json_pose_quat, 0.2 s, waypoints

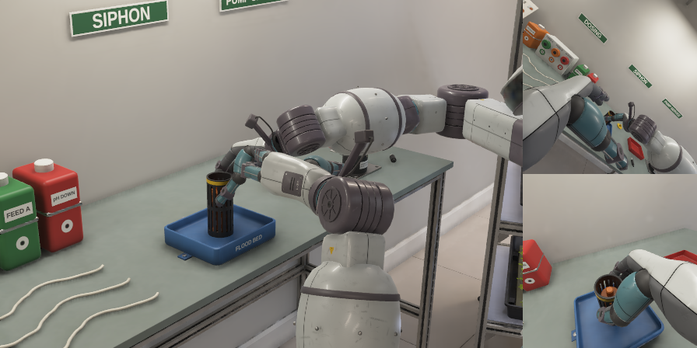R 822 -335 117, 51 28 -81, 48 -88 0, 53, tips 25 19 153, 32 92 154, 6 93 154. L 589 -80 298, 8 -97 -23, -100 -8 -5, 119, tips 21 14 152, 30 -130 154, 6 -130 154. Base. Camera 315 1092 747, 26 -90 -36, -96 -28 0
{"right": {"position": [0.822, -0.335, 0.117], "rotation": [0.077, -0.921, -0.238, -0.298], "gripper": 0.053, "thumb": [0.025, 0.019, 0.153], "index": [0.032, 0.092, 0.154], "middle": [0.006, 0.093, 0.154]}, "left": {"position": [0.589, -0.080, 0.298], "rotation": [0.408, 0.565, -0.544, 0.467], "gripper": 0.119, "thumb": [0.021, 0.014, 0.152], "index": [0.030, -0.130, 0.154], "middle": [0.006, -0.130, 0.154]}, "base": [0.000, 0.000, 0.000]}

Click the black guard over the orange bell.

{"right": {"position": [0.823, -0.335, 0.123], "rotation": [0.077, -0.922, -0.237, -0.298], "gripper": 0.055, "thumb": [0.025, 0.018, 0.153], "index": [0.032, 0.096, 0.154], "middle": [0.006, 0.096, 0.154]}, "left": {"position": [0.588, -0.080, 0.299]}}
